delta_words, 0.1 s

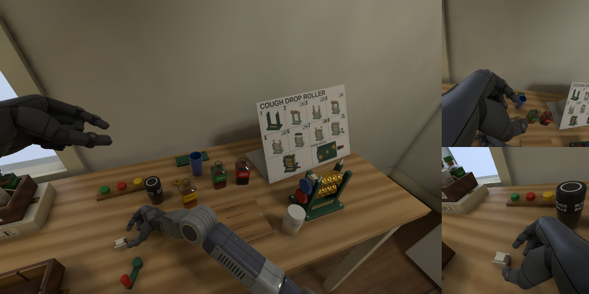R -252 547 286, -71 63 -32, -40 0 91, 22, tips 15 21 125, 15 72 125, 6 44 75, -10 40 66, -22 39 60. L -190 182 265, 72 57 38, 47 0 -88, 18, tips 15 -24 124, 15 -70 125, 7 -43 74, -10 -40 66, -22 -39 60. Base. Camera 583, 0 63 78, 100 0 0

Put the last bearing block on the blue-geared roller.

R left 11 down 10 near 4 tipaway 0t500499500i500500500m500500500r500500500l500500500 L right 0 tipaway 0 close 1t500500500i500500500m500500500r500500500l500500500 B500500500
